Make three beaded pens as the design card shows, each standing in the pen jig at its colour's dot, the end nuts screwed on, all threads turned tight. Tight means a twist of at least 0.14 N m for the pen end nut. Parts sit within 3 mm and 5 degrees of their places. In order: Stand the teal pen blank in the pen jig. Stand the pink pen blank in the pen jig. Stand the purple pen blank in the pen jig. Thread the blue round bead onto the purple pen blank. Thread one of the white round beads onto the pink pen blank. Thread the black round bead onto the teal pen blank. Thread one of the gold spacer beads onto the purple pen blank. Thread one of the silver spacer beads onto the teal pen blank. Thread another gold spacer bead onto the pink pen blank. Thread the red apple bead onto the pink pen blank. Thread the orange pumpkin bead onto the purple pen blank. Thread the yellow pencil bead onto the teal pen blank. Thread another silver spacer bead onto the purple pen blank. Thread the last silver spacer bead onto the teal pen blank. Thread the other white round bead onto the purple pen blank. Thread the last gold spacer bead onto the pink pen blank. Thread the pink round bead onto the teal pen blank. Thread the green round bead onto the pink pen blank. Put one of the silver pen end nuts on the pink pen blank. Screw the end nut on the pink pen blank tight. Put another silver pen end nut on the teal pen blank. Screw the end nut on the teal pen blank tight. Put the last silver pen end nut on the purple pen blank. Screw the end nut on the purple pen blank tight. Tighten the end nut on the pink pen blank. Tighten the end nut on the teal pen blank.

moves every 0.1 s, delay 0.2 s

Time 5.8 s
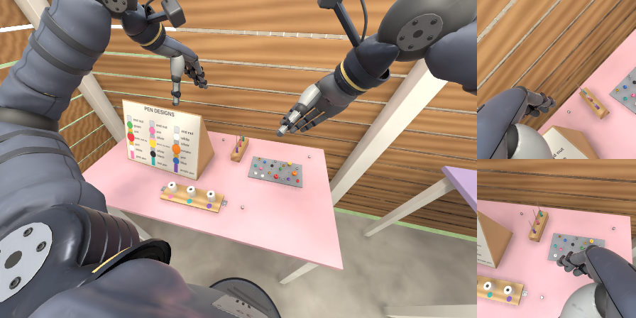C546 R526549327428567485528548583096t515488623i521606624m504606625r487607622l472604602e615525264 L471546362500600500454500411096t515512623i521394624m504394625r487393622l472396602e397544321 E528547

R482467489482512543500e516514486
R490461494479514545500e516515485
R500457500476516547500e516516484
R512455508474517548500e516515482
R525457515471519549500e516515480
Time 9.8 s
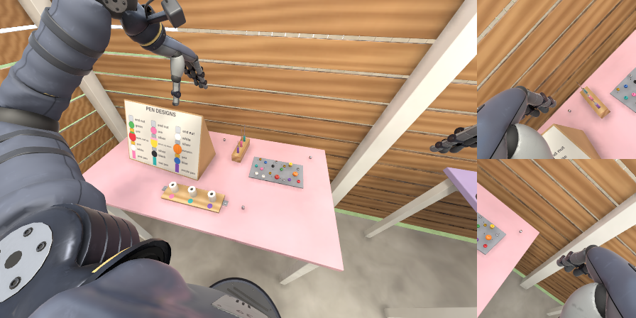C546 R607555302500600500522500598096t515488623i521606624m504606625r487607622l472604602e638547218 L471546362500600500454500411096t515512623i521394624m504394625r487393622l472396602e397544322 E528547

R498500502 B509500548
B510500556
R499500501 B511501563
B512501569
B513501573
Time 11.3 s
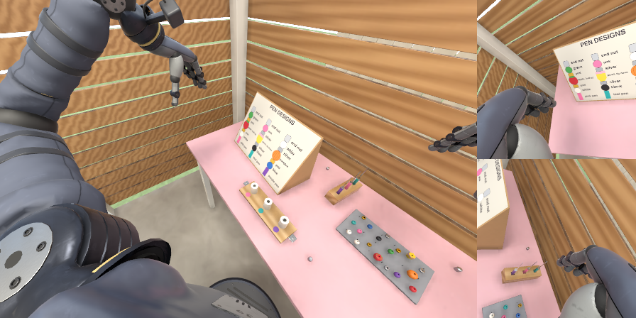C546 R606555302500600500522500598096t515488623i521606624m504606625r487607622l472604602e638547219 L470546362500600500454500411096t515512623i521394624m504394625r487393622l472396602e396544320 E528547

B508501547
R501500498 L501499499 B507500538
R501500498 B505500529
B504500519
B502500509
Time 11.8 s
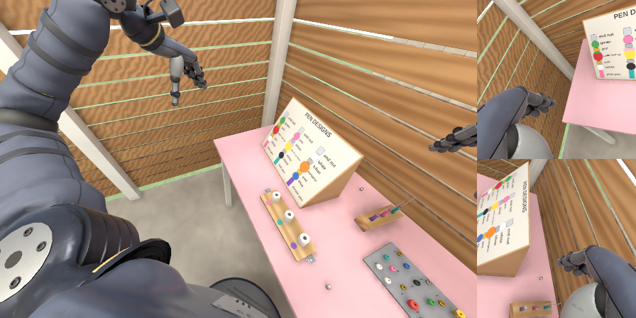C546 R607555302500600500522500598096t515488623i521606624m504606625r487607622l472604602e638547217 L471546362500600500454500411096t515512623i521394624m504394625r487393622l472396602e397544321 E528547

R501500498 L502500499
hold
hold
hold
L499500501
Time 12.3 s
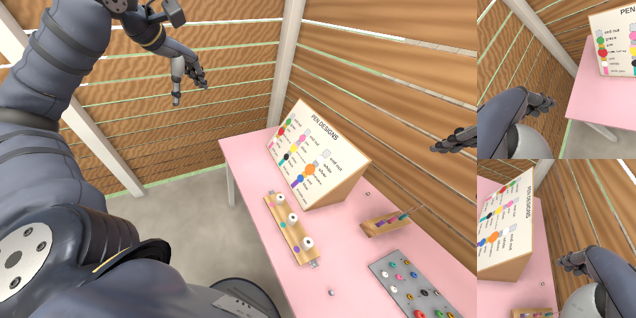C546 R607555302500600500522500598096t515488623i521606624m504606625r487607622l472604602e638547219 L471546362500600500454500411096t515512623i521394624m504394625r487393622l472396602e396544321 E528547

hold
hold
R500499500
hold
R500500500
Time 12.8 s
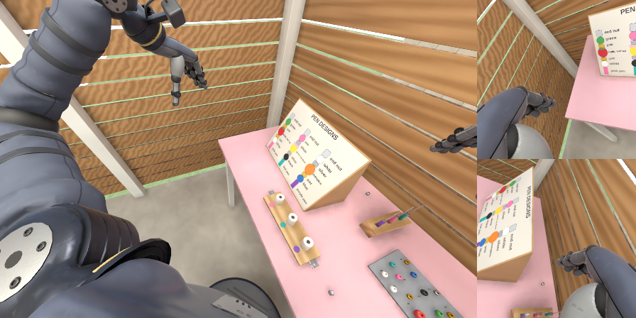C546 R607555302500600500522500598096t515488623i521606624m504606625r487607622l472604602e638547219 L471546362500600500454500411096t515512623i521394624m504394625r487393622l472396602e397544321 E528547

E488501
E463503
E429506
E397509
E372511
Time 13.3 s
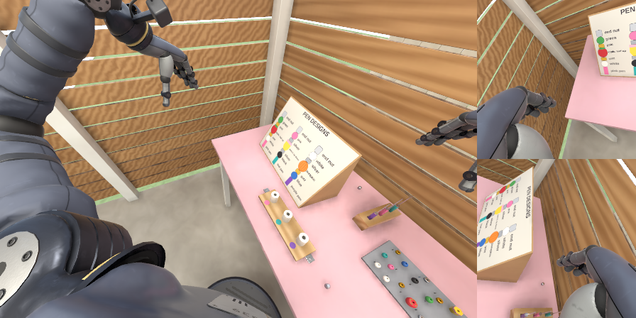C547 R597555314500600500509500600096t515488623i521606624m504606625r487607622l472604602e639547236 L455546357500600500465500406096t515512623i521394624m504394625r487393622l472396602e387544307 E520547

E359512
E358512
E371511
E396509
E431506
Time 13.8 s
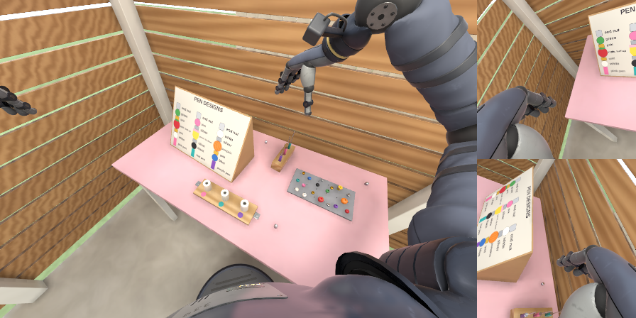C550 R523554357500600500442500582096t515488623i521606624m504606625r487607622l472604602e605546324 L387545297500600500535500406096t515512623i521394624m504394625r487393622l472396602e367543214 E480551

hold
hold
hold
hold
hold
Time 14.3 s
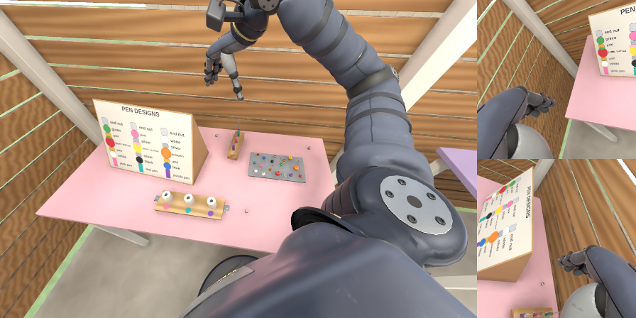C552 R493554358500600500425500566096t515488623i521606624m504606625r487607622l472604602e582546346 L375545268500600500556500417096t515512623i521394624m504394625r487393622l472396602e376543183 E466552

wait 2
Rm500498500
Ri498500500m500481499r500489501l500498501
Ri496500500m500456485r500458494l502476507
Ri495500500m502444462r502436467l506446496
Ri496500500m502457456r503447447l507438468
Rm502481467r502475452l504460454
Rm501495486l502487464
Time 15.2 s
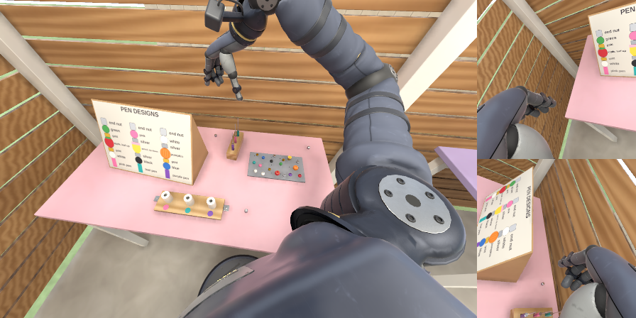C552 R493554358500600500424500566081t515488623i518606624m504563611r488565615l474579609e581546346 L375545267500600500556500417096t515512623i521394624m504394625r487393622l472396602e376543182 E466552

Rm500498493
Rt500501500i500497501m500500496r500500498l501501494
R501504503t500509501i500486501
R503509509499501501500t500512501i500484501
R506517517497501502500t500515501i500486500
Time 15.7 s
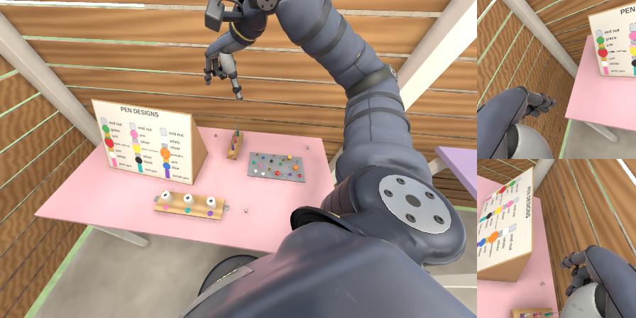C552 R493554358500600500424500566070t515489623i515604624m506543575r490540567l479539562e582546346 L375545267500600500556500417096t515512623i521394624m504394625r487393622l472396602e376543182 E466552

R508526525497501503500t500513500i500488500
R510532531496502504500t500513500i500486500
R511535534496502505500t500513500i500487500
R511536535496502505500t500512500i500488500
R511537535496502505500t500510500i500494500
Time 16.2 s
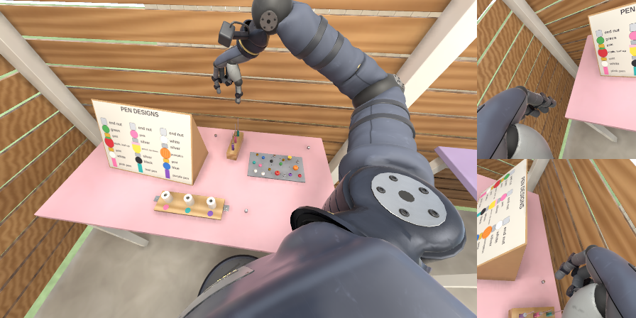C552 R497566370495600494426500567037t515509624i515579625m506544575r490540566l479539560e590553342 L375545267500600500556500417096t515512623i521394624m504394625r487393622l472396602e376543182 E466552

R511537535496502505500t500509500i500496500
R511536535496503504500t500501500i499500500
R511536535496503504500t501509498i501486497m500500498r500501498l500500498
R510536535496502505500t500502500i500497500m500500499r500500499l500500499
R510537534496502505500t500504500
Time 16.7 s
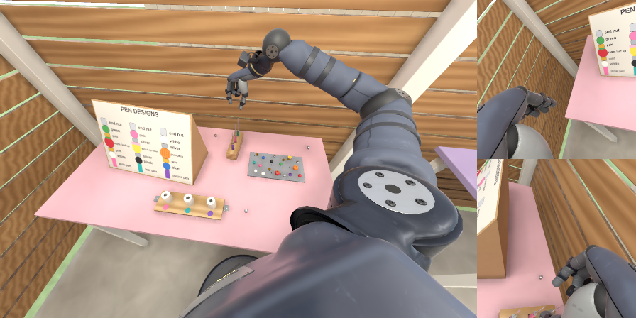C552 R502586388487598487429500570021t515521624i515571625m506544575r490540566l479539560e593559339 L375545267500600500556500417096t515512623i521394624m504394625r487393622l472396602e376543182 E466552

R511537534496502504500t500510498i501493498e491511504
R511535533496502504500t502526492i503475491m500500497r500500497l501500498e489510505
R509532531496502504500t500505499i500495499m500499500r500501500l501500500
R507526525497502503500t499491502i498511503m500500501r500500501
R505518517498502502500t499486504i498516505
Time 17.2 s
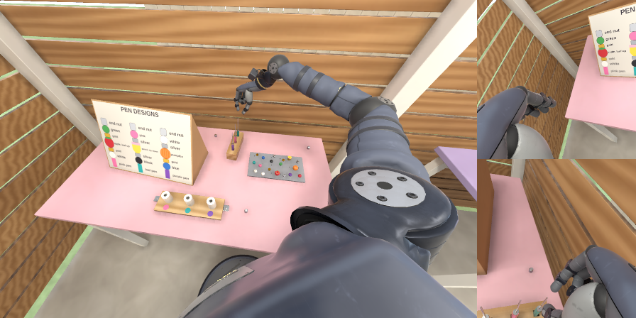C552 R508605406478595479431500573000t516540620i517551620m506544572r490540564l479539558e588565341 L375545267500600500556500417096t515512623i521394624m504394625r487393622l472396602e376543182 E466552

R503509510
R501503504
hold
hold
R500501499
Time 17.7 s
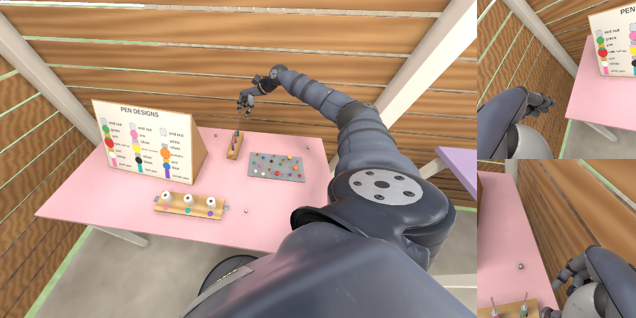C552 R509612413475594477433500574015t515526624i515567626m506544574r490540566l479539559e584568343 L375545267500600500556500417096t515512623i521394624m504394625r487393622l472396602e376543182 E466552

R499507498
R497514497
R494524495
R492530493
R491532492
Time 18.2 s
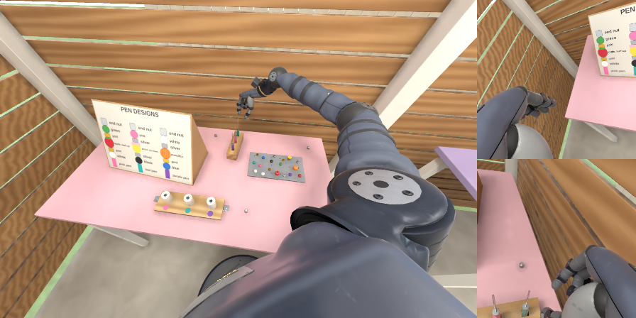C552 R508616412475594477433500574015t515526624i515567626m506544574r490540566l479539559e584570342 L375545267500600500556500417096t515512623i521394624m504394625r487393622l472396602e376543182 E466552

R492530493
R494524495
R495518496
R496515496
R497513496e499502500
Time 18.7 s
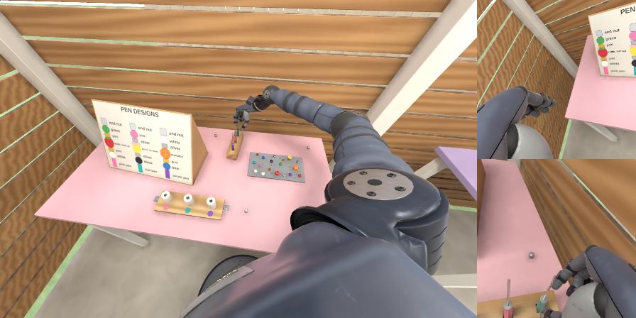C552 R505630409475594477433500574015t515526624i515567626m506544574r490540566l479539559e583575341 L375545267500600500556500417096t515512623i521394624m504394625r487393622l472396602e376543182 E466552

R498507498
hold
hold
hold
Rt500506500i500494500
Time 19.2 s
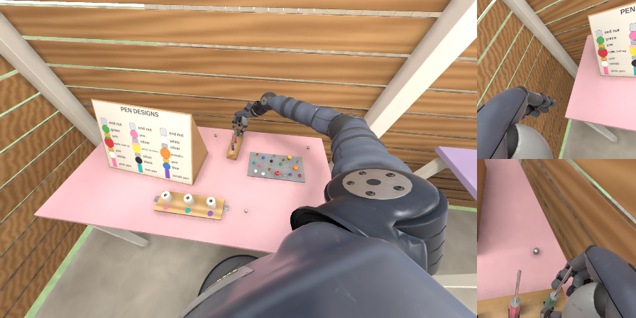C552 R503635408475594477433500574015t515526624i515567626m506544574r490540566l479539559e582576341 L375545267500600500556500417096t515512623i521394624m504394625r487393622l472396602e376543182 E466552

hold
Rt500506500i500494500
Rt500505500i501494500
Rt500504500i501494500
Rt500504500i501494500
Rt499505500i500494500
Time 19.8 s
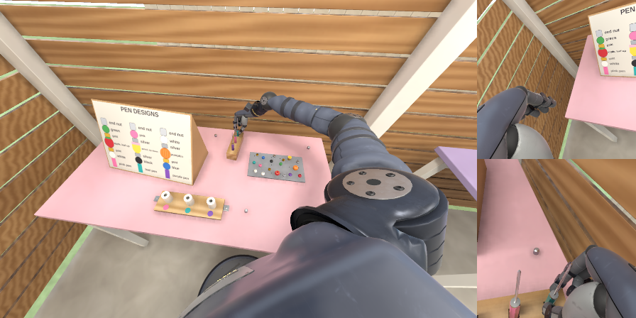C552 R503635408475594477433500574003t515534625i516558626m506544574r490540566l479539559e582576341 L375545267500600500556500417096t515512623i521394624m504394625r487393622l472396602e376543182 E466552

Rt500505498i500494498
Rt501510496i502489495m500500497r500501498l500500498
Rt502515494i503485493r500500497
R500496500i503487494m500500497l500500497
R500486500i502486495m500500497r500500497
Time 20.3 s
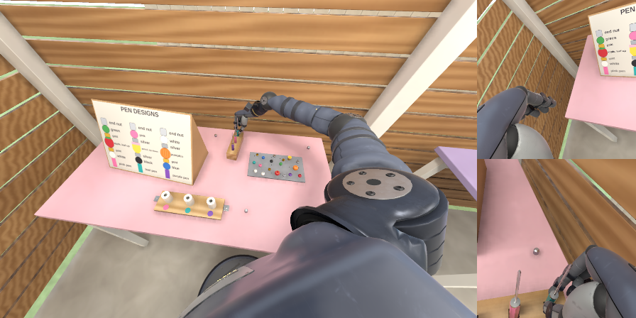C552 R503635408475594477433500574000t515534624i516556626m506544573r490540565l479539558e582576341 L375545267500600500556500417096t515512623i521394624m504394625r487393622l472396602e376543182 E466552

R500474500m500500497r500500497l501501498
R500466500m500500497l501501498
R501462496m500500497r500500497l501501498
R504463491500499500500
R508468479500496501500m500500497r500501497l500500498
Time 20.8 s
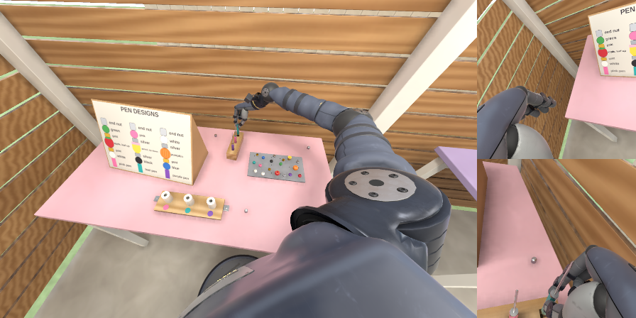C552 R503622407475594477433500574000t515535624i516556626m506544568r490540560l479540555e585571341 L375545267500600500556500417096t515512623i521394624m504394625r487393622l472396602e376543182 E466552

R513475464500493500500
R512482453499491500500m500500497r500501498l500500498
R505487447499490500500
R494492446499490500500
R485496446499490500500m500501499r499501499l500501499
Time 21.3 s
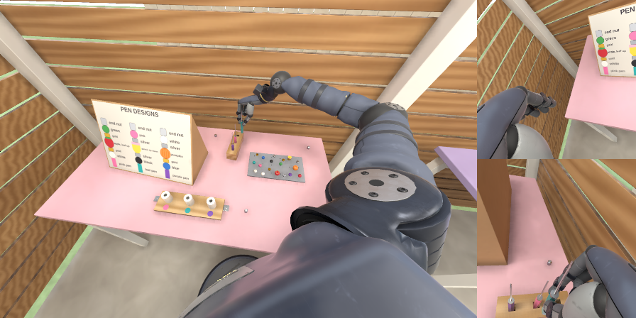C552 R508609388478594475424500565000t515535624i516556626m506544564r490541557l479541552e599563334 L375545267500600500556500417096t515512623i521394624m504394625r487393622l472396602e376543182 E466552

R479498447499491500500e506494496
R476499449499492500500e501497500
R474500450500492500500r500502499
R472500450500492500500
R472500450499491500500
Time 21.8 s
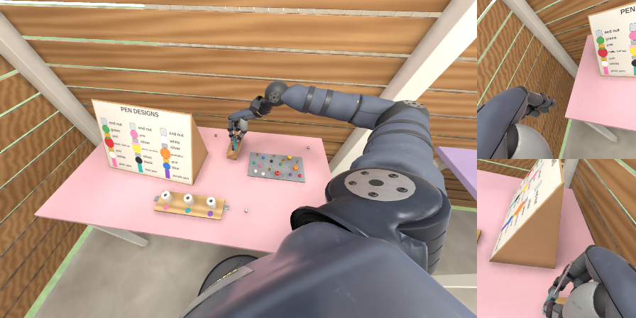C552 R497608360483594472415500553000t515535624i516556626m506545563r490542556l478542551e601561333 L375545267500600500556500417096t515512623i521394624m504394625r487393622l472396602e376543182 E466552

R472501451499491500500
R470503452499491500500
R467505455500491501500
R462509460500491501500e462521517
R458513465500491500500e454522518
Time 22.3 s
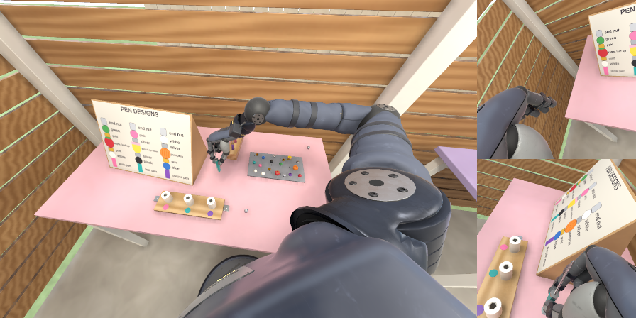C552 R483609336487594469408501539000t515535624i516556626m506545563r490543556l478542551e594567337 L375545267500600500556500417096t515512623i521394624m504394625r487393622l472396602e376543182 E466552

R456516473500491500500
R456519480500491500500
R463518486500493500500
R473514491500495500500
R485508496
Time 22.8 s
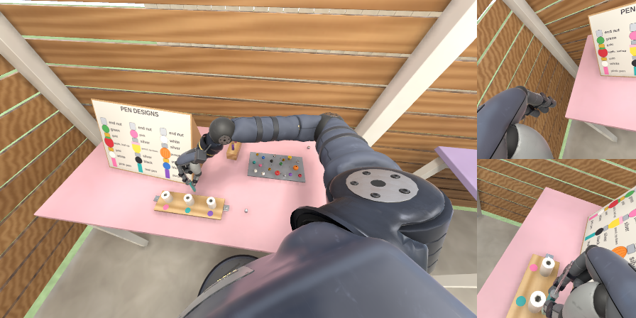C552 R460618320493594467403501523000t515535624i516556626m506545563r490543556l478542551e566580346 L375545267500600500556500417096t515512623i521394624m504394625r487393622l472396602e376542182 E466552

R494503499
R499500500500500501500
hold
hold
R500503501499503502500
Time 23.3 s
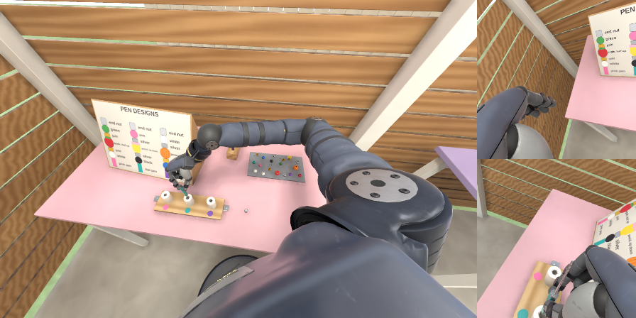C552 R455620319493594466402500520000t515535624i516556626m506545563r490543556l478542551e561582346 L375544267500600500556500417096t515512623i521394624m504394625r487393622l472396602e376542182 E466552

R501506502499506503500
R501508501499505503500
R501508500
R500510500
R500511500t503514496
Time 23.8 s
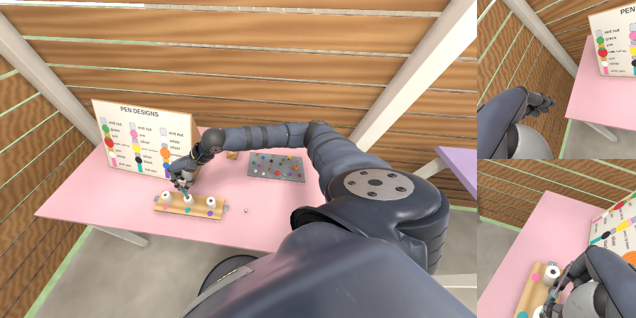C552 R455623319488593466404497526000t515535624i516556626m506545563r490543556l478542551e564585344 L375544267500600500556500417096t515512623i521394624m504394625r487393622l472396602e376542182 E466552

R500512500
R500512500
R500514500
R500515500
R500513500
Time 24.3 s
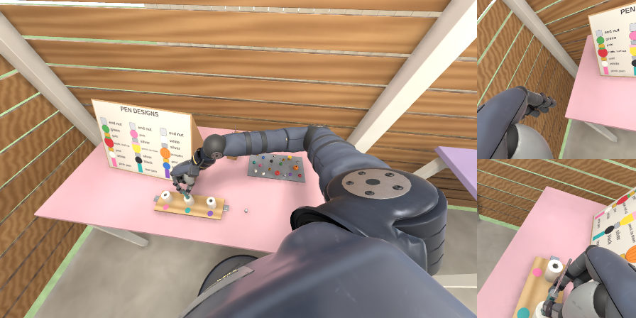C552 R455629320488593466404497526000t516535624i516556626m506545563r490543556l478542551e564588343 L375544267500600500556500417096t515512623i521394624m504394625r487393622l472396602e376542182 E466552

R500509500
R500506500
hold
hold
hold
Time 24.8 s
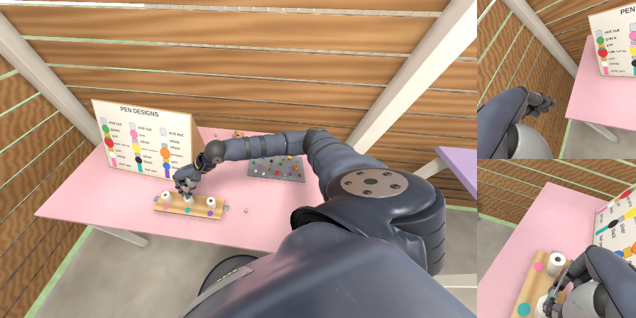C552 R455634320488593466404497526000t516535624i516556626m506545563r490543556l478542551e564589342 L375544267500600500556500417096t515512623i521394624m504394625r487393622l472396602e376542182 E466552

Rt501507498i501493497
Rt501500500i500499500
Rt500498500i500502500
Rt500497500i500503500
Rt500497500i500504500
Rt500493500i499509500m500500502r500499502l500499501
Rt500493500i499509500m500499506r500496504l501497503
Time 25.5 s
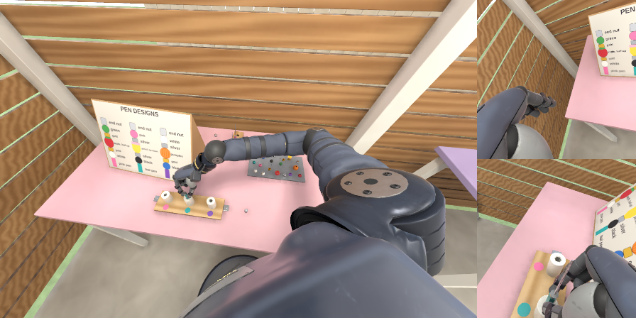C552 R455634320488593466404497526004t515532624i516558626m506545563r490543556l478542551e564589342 L375544267500600500556500417096t515512623i521394624m504394625r487393622l472396602e376542182 E466552

Rt500495500m500499504r500499505l501498505
Rm500499507r500499503l500499503
Rr500501505l500500502
Rm500500505l500500502
hold
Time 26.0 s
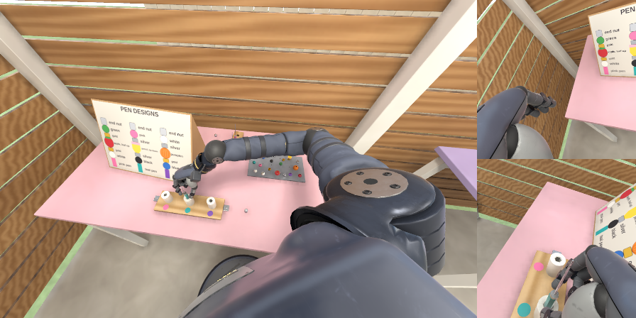C552 R455634320488593466404497526015t515526624i515568626m506544570r490541561l478539555e564589342 L375544267500600500556500417096t515512623i521394624m504394625r487393622l472396602e376542182 E466552

R501496502m500500502r500500502
R502489507l500500502
R505482514
R509476521500501499500r500499501
R516474528500503499500l501500501e518476506
